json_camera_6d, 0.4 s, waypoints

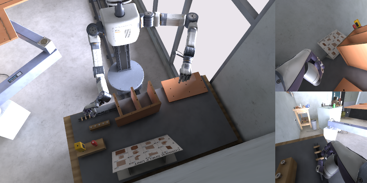R -373 194 1440, -16 89 42, -97 -22 10, 7, tips 17 31 107, 18 63 108, 6 43 74, -10 40 66, -21 39 60. L 303 -71 1341, -19 83 53, 13 -51 85, 0, tips 21 -44 80, 17 -48 125, 6 -44 74, -10 -40 66, -22 -39 60. Base. Camera 1412, 0 -43 -90
{"right": {"position": [-0.373, 0.194, 1.440], "rotation": [-0.185, 0.396, -0.900, -0.970, -0.222, 0.102], "gripper": 0.007, "thumb": [0.017, 0.031, 0.107], "index": [0.018, 0.063, 0.108], "middle": [0.006, 0.043, 0.074], "ring": [-0.010, 0.040, 0.066], "little": [-0.021, 0.039, 0.060]}, "left": {"position": [0.303, -0.071, 1.341], "rotation": [-0.972, -0.234, 0.010, 0.132, -0.512, 0.849], "gripper": 0.000, "thumb": [0.021, -0.044, 0.080], "index": [0.017, -0.048, 0.125], "middle": [0.006, -0.044, 0.074], "ring": [-0.010, -0.040, 0.066], "little": [-0.022, -0.039, 0.060]}, "base": [0.000, 0.000, 0.000]}

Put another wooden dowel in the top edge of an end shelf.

{"right": {"position": [-0.373, 0.194, 1.440], "rotation": [-0.185, 0.395, -0.900, -0.970, -0.221, 0.102], "gripper": 0.000, "thumb": [0.017, 0.036, 0.107], "index": [0.018, 0.058, 0.108], "middle": [0.006, 0.043, 0.075], "ring": [-0.011, 0.040, 0.066], "little": [-0.021, 0.039, 0.060]}, "left": {"position": [0.303, -0.071, 1.341], "rotation": [-0.972, -0.235, 0.010, 0.132, -0.512, 0.849], "gripper": 0.000, "thumb": [0.021, -0.045, 0.080], "index": [0.017, -0.048, 0.124], "middle": [0.006, -0.044, 0.074], "ring": [-0.010, -0.041, 0.067], "little": [-0.022, -0.039, 0.060]}, "base": [0.000, 0.000, 0.000]}
